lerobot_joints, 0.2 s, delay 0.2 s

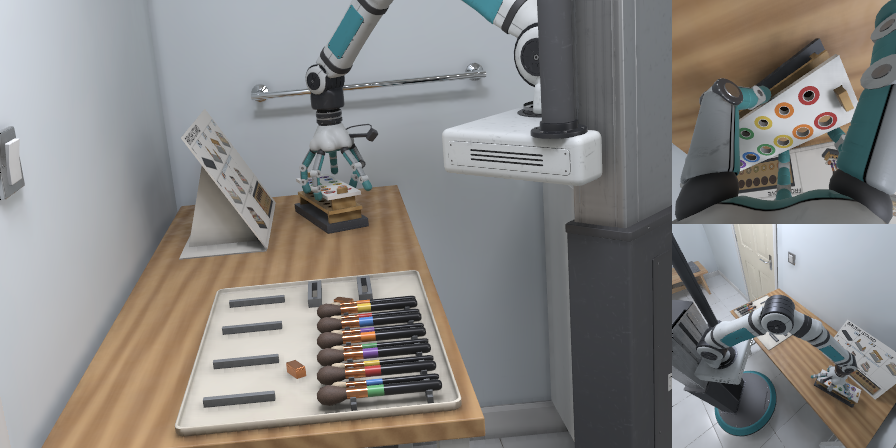R joints -1 47 88 -1 44 -63, 660 8 85, 0 -1 -100, 43 90 -1, 105, tips 0 -38 147, 112 -36 129, 41 58 147, -42 58 148, -110 -36 130. Torso joints 722. Base. Camera -885 1477 571, 70 -66 -26, -70 -71 -10
{"j1.pos": -0.9, "j2.pos": 47.5, "j3.pos": 88.0, "j4.pos": -0.7, "j5.pos": 44.4, "j6.pos": -63.4, "grip.pos": 66, "thumb_x.pos": 0.0, "thumb_y.pos": -38.3, "thumb_z.pos": 146.7, "index_x.pos": 111.8, "index_y.pos": -36.3, "index_z.pos": 129.4, "middle_x.pos": 41.1, "middle_y.pos": 58.0, "middle_z.pos": 147.5, "ring_x.pos": -42.1, "ring_y.pos": 58.0, "ring_z.pos": 147.6, "little_x.pos": -110.3, "little_y.pos": -35.8, "little_z.pos": 130.1, "t1.pos": 722.0, "forward.pos": 0.0, "left.pos": 0.0, "turn_left.pos": 0.0}

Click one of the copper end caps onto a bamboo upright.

{"j1.pos": -0.9, "j2.pos": 47.5, "j3.pos": 88.1, "j4.pos": -0.7, "j5.pos": 44.3, "j6.pos": -63.4, "grip.pos": 79, "thumb_x.pos": 0.0, "thumb_y.pos": -51.1, "thumb_z.pos": 146.7, "index_x.pos": 111.6, "index_y.pos": -36.1, "index_z.pos": 129.1, "middle_x.pos": 47.0, "middle_y.pos": 64.5, "middle_z.pos": 148.6, "ring_x.pos": -47.2, "ring_y.pos": 65.2, "ring_z.pos": 148.6, "little_x.pos": -111.9, "little_y.pos": -36.0, "little_z.pos": 129.5, "t1.pos": 722.0, "forward.pos": 0.0, "left.pos": 0.0, "turn_left.pos": 0.0}
